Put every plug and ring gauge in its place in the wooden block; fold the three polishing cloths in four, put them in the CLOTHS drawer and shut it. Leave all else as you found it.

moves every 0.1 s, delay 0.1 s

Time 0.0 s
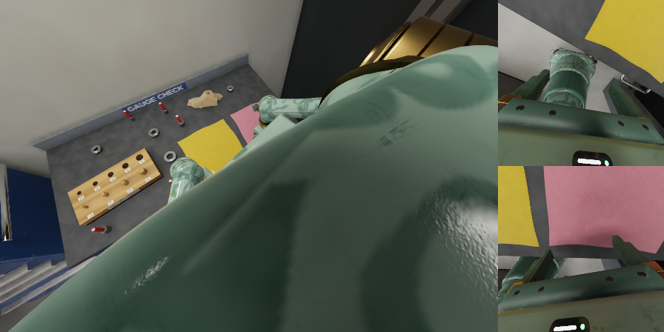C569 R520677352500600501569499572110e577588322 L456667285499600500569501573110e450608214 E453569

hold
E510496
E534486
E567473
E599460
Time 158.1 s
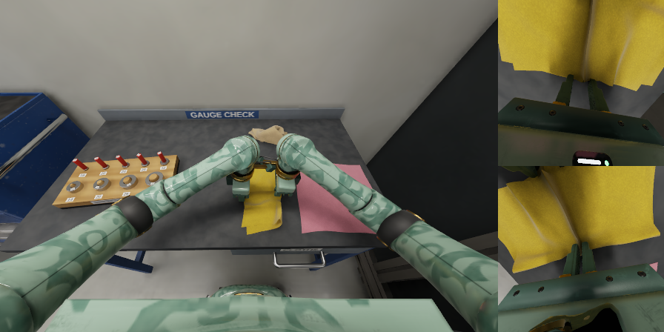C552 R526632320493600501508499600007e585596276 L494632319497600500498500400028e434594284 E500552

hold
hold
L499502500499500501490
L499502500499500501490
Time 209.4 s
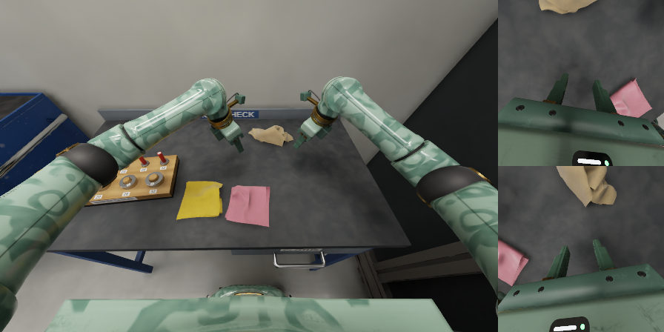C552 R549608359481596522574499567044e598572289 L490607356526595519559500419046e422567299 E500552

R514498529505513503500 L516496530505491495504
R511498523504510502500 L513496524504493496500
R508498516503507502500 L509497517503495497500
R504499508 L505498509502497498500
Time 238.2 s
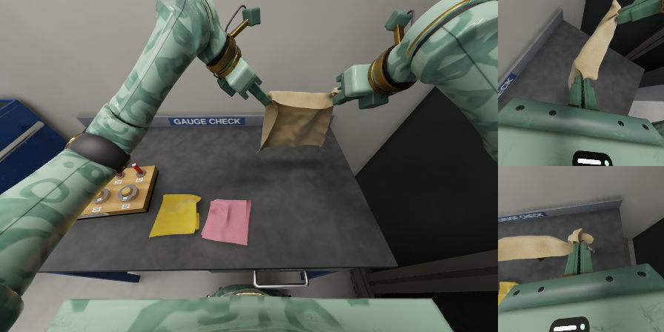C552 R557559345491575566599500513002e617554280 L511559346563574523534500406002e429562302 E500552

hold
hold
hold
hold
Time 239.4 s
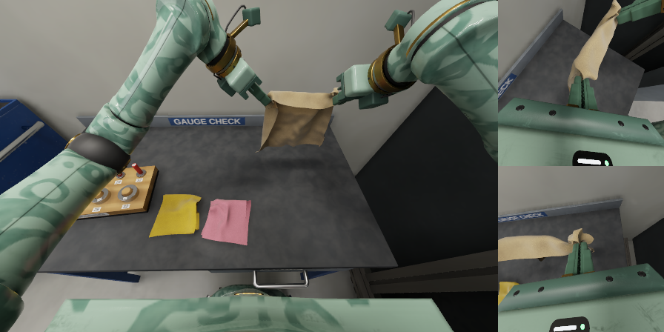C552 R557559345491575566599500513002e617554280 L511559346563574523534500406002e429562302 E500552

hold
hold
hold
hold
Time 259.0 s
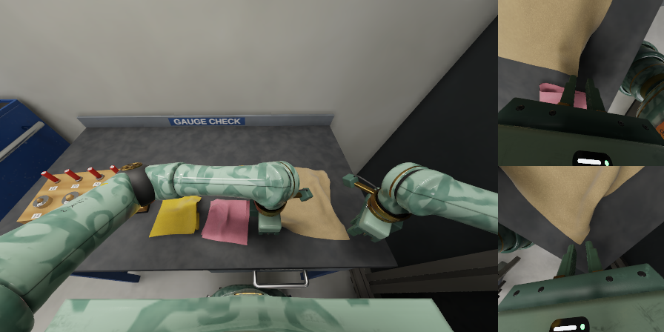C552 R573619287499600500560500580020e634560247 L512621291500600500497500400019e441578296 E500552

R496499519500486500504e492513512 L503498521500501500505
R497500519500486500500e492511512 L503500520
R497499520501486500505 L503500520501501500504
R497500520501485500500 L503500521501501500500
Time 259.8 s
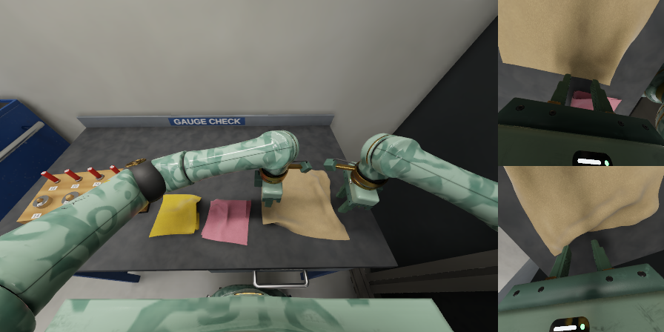C552 R570619306500600499517501599038e625570261 L515620312500600499493499400038e446576297 E500552

R498500511501492500500 L501499511
R499499505 L500499505
R500499502 L500499502500500500503
R500500500500500500500 L500500500
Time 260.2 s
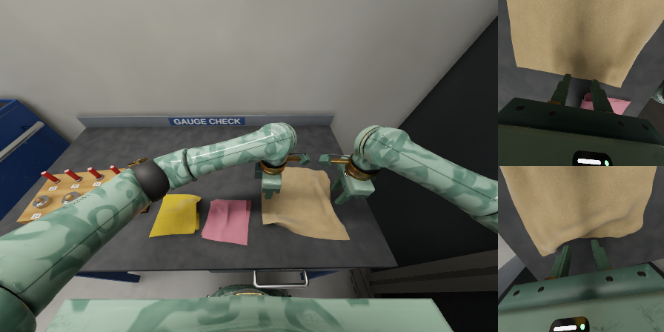C552 R570619311500600500508500600038e623571263 L515620316501600500492500400038e447576297 E500552

hold
hold
hold
R503502505 L500503499
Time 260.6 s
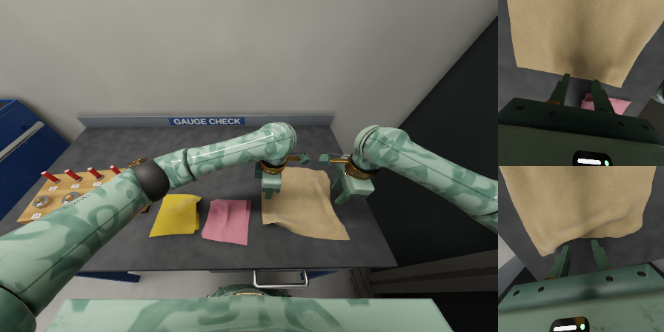C552 R570619311500600500507500600038e623571263 L516620316501600500492500400041e447576297 E500552

R506505510 L500507499e501508496
R506509513 L499510500e501510495
R506511515 L499512499
R504512515 L499513499
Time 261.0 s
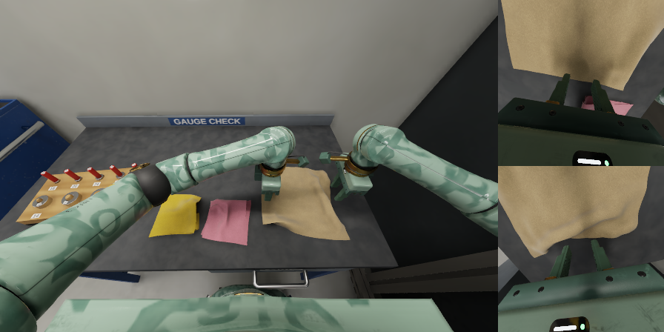C552 R573622316500600500507500600038e622573264 L515624316500600500492500400041e447579295 E500552

R500514513 L500514499
R498516511 L500514499
R497517508 L500513499501500500500
R497514504 L500510500
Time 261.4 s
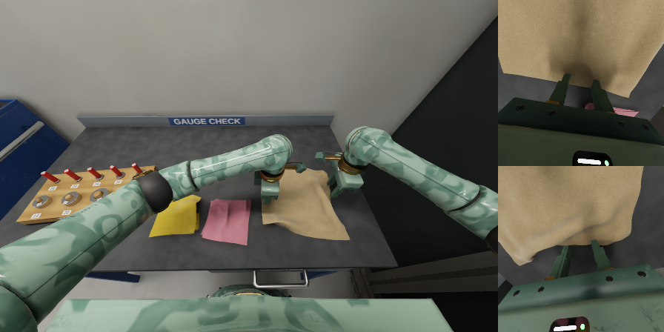C552 R572630321500600500507501600038e618577265 L515630316500600500492500400041e447583293 E500552

R499510501 L500506500
L500503499
L500502499500500500497
hold
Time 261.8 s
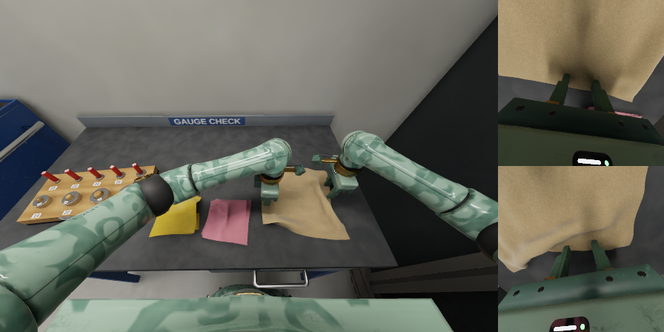C552 R572632322500600500507500600039e617579265 L515632316500600501492501400041e448584292 E500552

hold
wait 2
R502502499
R505502499
R509501498
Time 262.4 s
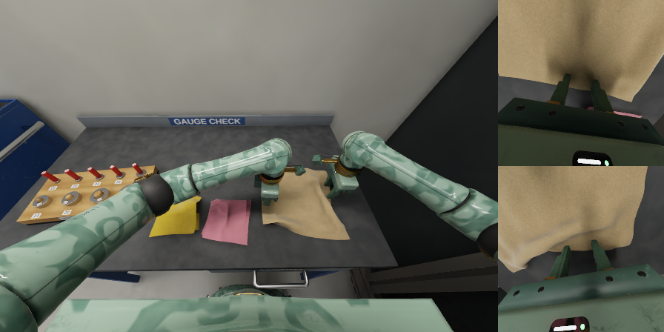C552 R573632322499600500507500600039e618578265 L515632316500600500492500400039e448584292 E500552

R513501498
R513502499
R512502499
R511501499
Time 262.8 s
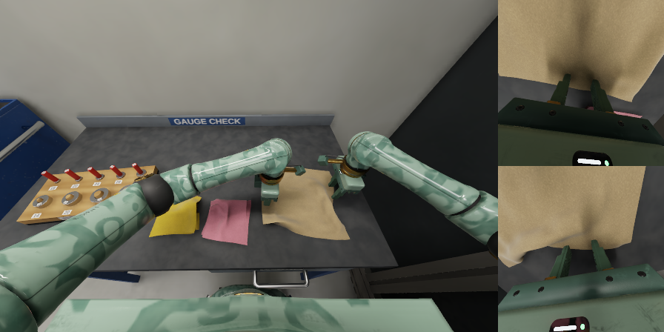C552 R577632321499600500507500600039e620577263 L516632316500600500492500400039e448584292 E500552

R509502499
hold
hold
hold
R503502503
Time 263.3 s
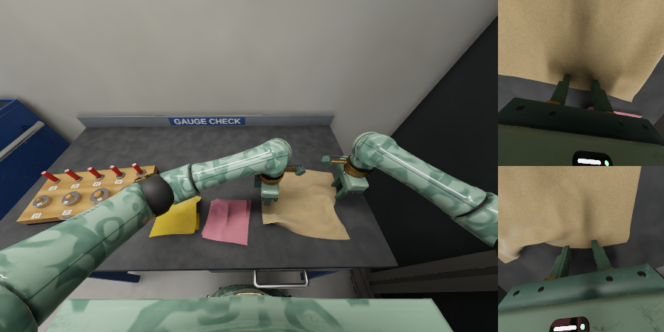C552 R579632321499600500507500600039e621577262 L515632316500600500492500400039e448584292 E500552

R504502506
R505502509500500499503e495504504
R505502511500500499503e494505505
R505502510
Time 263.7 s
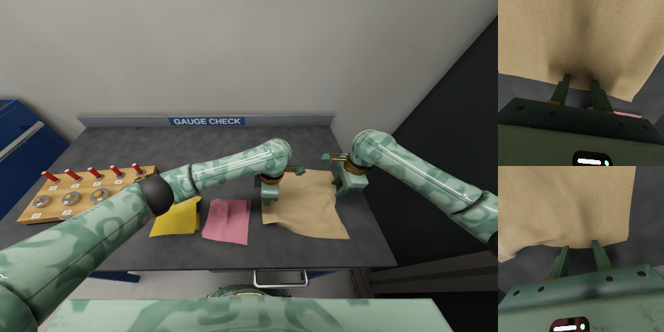C552 R580632325500600500507500600040e619578264 L515632316500600500492501400038e448584293 E500552

R503502508
R502502505
hold
hold
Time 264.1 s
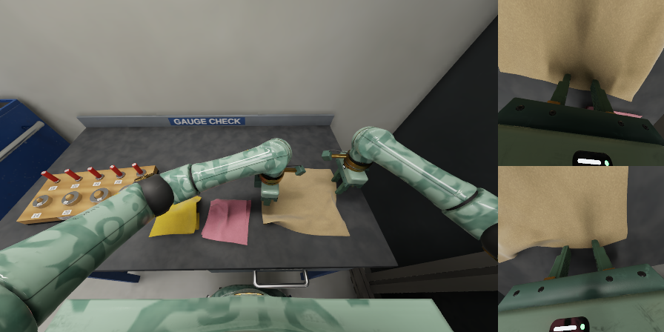C552 R581632326500600500507500600040e618578265 L515632316500600500492501400038e448584293 E500552

R501500501
R501495501
R500488500500501500497
R496483494
R492484487
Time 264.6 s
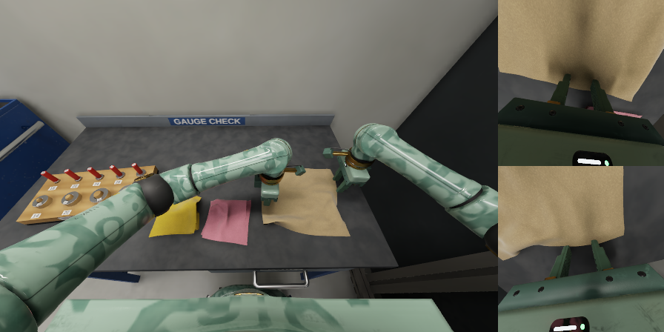C552 R580627325500600500508500600038e620575265 L515632316500600500492500400038e448584292 E500552

R489488482
R487493478
R486499476
R486505477499500500503
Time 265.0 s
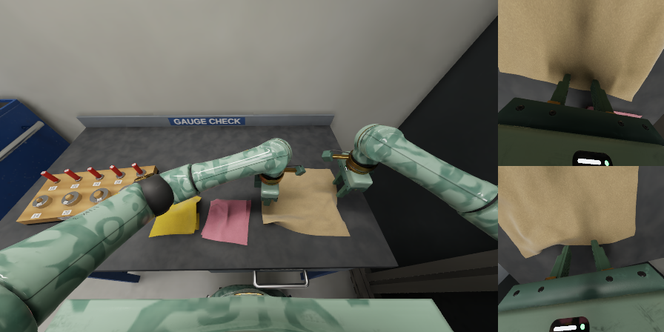C552 R575624316500600501508499600038e622573262 L515632316500600500492500400038e448584292 E500552

R491513483
R498518491
R502516496
R503511499
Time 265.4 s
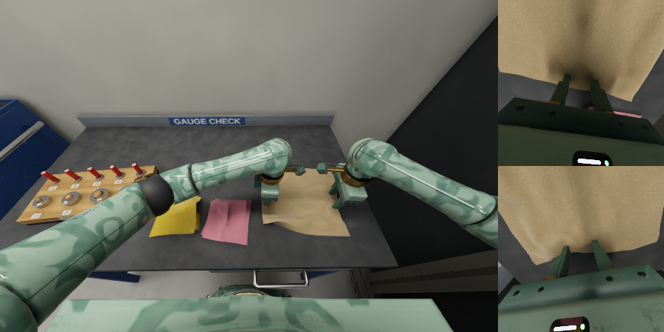C552 R573630311500600500508500600041e623576260 L515632316500600500492500400038e448584293 E500552

R501508499500500501497
R501503501
hold
hold
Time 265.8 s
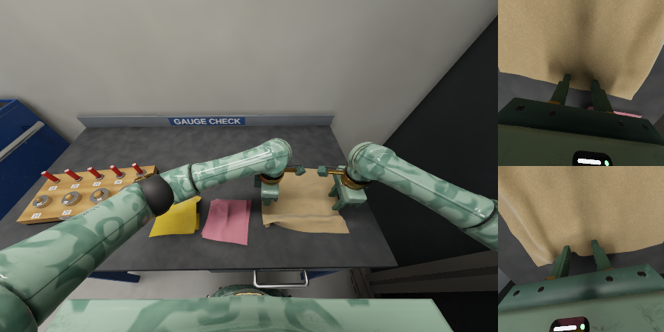C552 R573632311499600500508501600038e623576259 L515632316500600500492500400038e448584293 E500552

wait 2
R501502501501500499492 L500502500500500500492
hold
R500502501
R500502501500500500500
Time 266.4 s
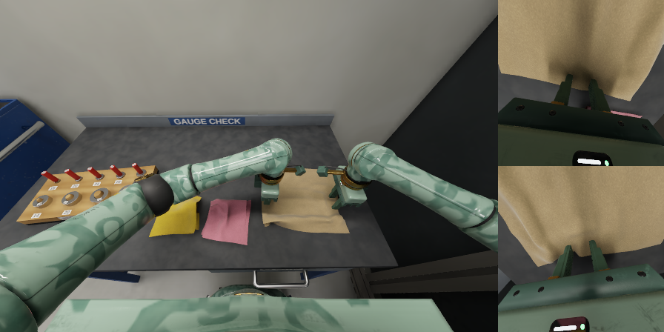C552 R573632311500600500508500600031e623576259 L515632316500600501492501400031e448584293 E500552

R500502501500500500490 L500502500500500500490
R500502501501500500490 L500502500500500500490
hold
hold
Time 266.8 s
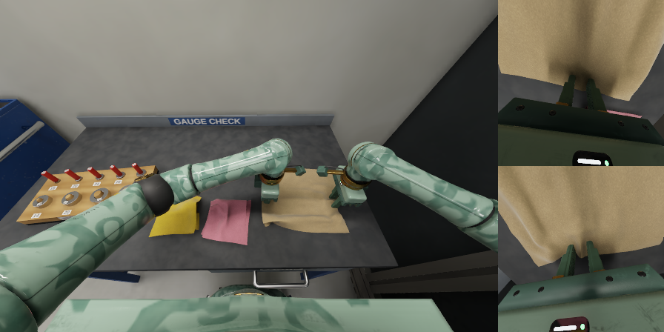C552 R573632311500600500508500600022e623576259 L515632316500600501492501400022e448584293 E500552

R500502501500500500493 L500502500499500500492
hold
hold
hold
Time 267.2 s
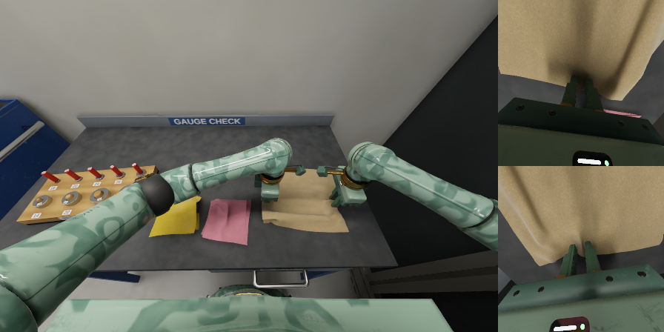C552 R573632311500600499508501600016e623576259 L515632316500600500492500400015e448583293 E500552

R501502502501500500492 L499501501500500500492
L499501501500500500492
L500502500500500500503
hold
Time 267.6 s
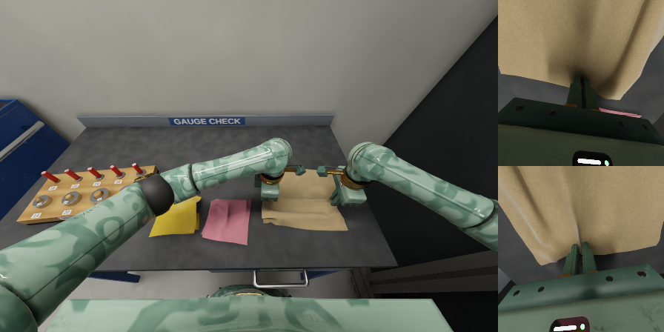C552 R573632311500600500508500600007e623576259 L515632316500600500492500400007e448583293 E500552

L500501500500499500495
hold
hold
hold
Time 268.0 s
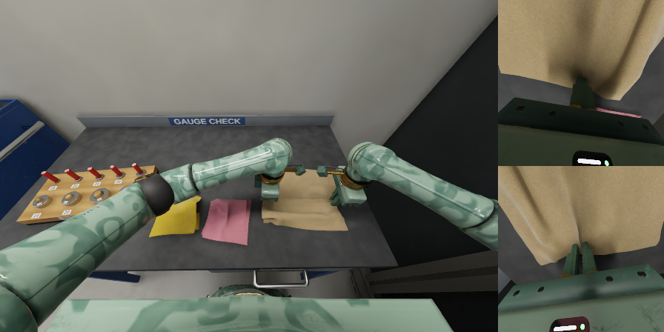C552 R573632311500600500508500600007e623576259 L516632316500600500493500400000e448583293 E500552

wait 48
R501500501 L499500500
R501498501 L499498500
R501496501500500500495 L500496500
R500494501 L500494500
R500493500 L500493500
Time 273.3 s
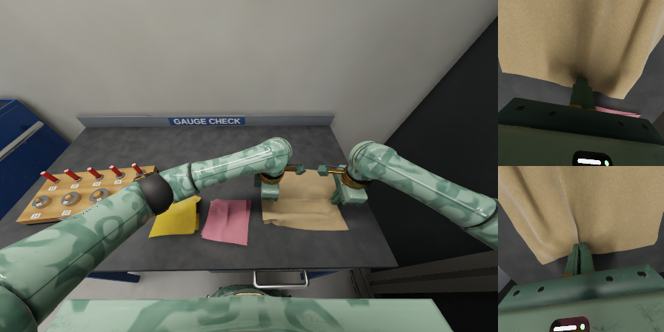C552 R573630311500600500508500600003e623575259 L515630316500600500493500400000e447583293 E500552

R500493499 L500493500
R500495500 L500495500
R500496500 L500496499
hold
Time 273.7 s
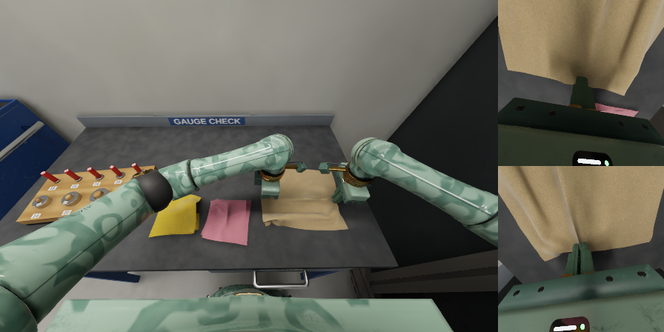C552 R573628311500600500508500600003e623574259 L515628316500600500493500400000e447581294 E500552

hold
hold
L499499498500500500536
L498500497500500500540
L498503497500500500540
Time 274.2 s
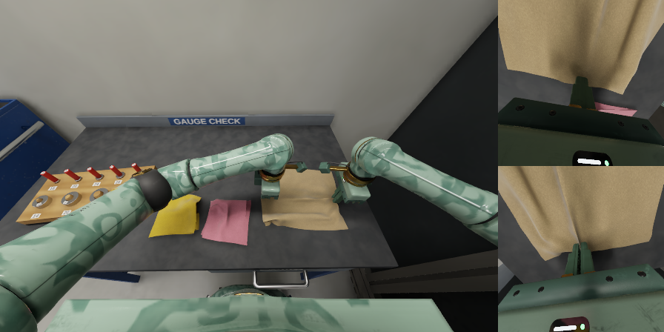C552 R573628311500600500508500600003e623574259 L515628315500600500493500400027e447581294 E500552

L499506497500500500519
L500508497
L500509498
L500507500
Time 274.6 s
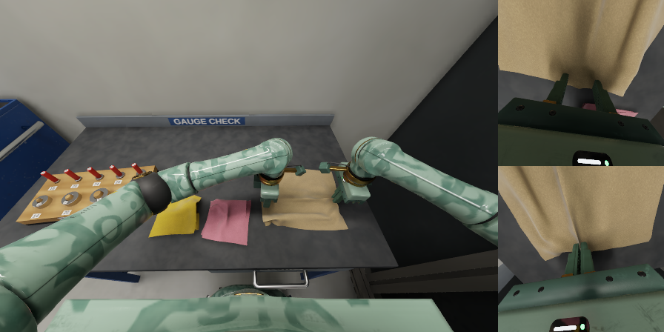C552 R573628311500600500508500600003e623574259 L515631314500600500493500400046e447583293 E500552

L500504500
hold
hold
L500502500500500500492
hold
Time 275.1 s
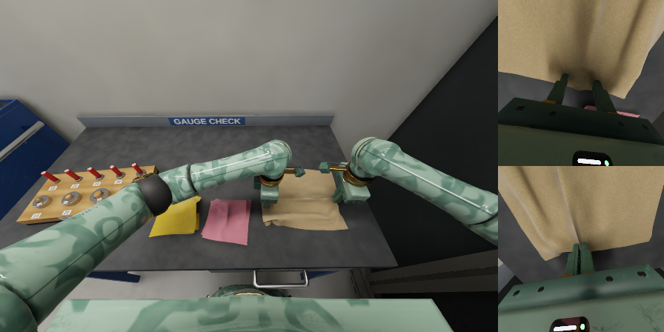C552 R573628311500600500508500600003e623574260 L515632314500600500493500400046e447584293 E500552

hold
hold
L500502499500501499493
hold
